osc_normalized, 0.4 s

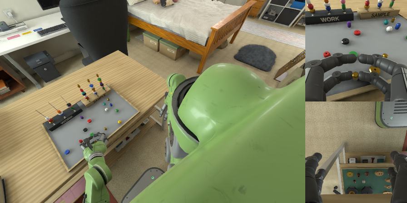R 286 -449 -5, 0 0 -100, 1 100 0, 126, tips 18 -74 147, 18 74 147, -18 74 147, -18 -74 147. L 463 -16 32, 83 -23 -50, -27 -96 0, 2, tips 18 11 129, 18 -7 128, -18 -13 130, -18 11 130. Base. Camera 81 -55 669, 40 -44 -80, -74 -68 0

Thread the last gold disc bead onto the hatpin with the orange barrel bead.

[0.000, 0.000, 0.000, 0.000, 0.000, 0.000, -1.00, 0.000, 0.000, 0.000, 0.000, 0.000, 0.000, 0.000, 0.000, 0.000, 0.000, 0.000, 0.000, 0.028, 0.135, 0.028, 0.000, 0.000, 0.000, 0.97, 0.000, 0.000, 0.000, 0.000, 0.000, 0.000, 0.000, 0.000, 0.000, 0.000, 0.000, 0.000, 0.000, 0.000, 0.000]
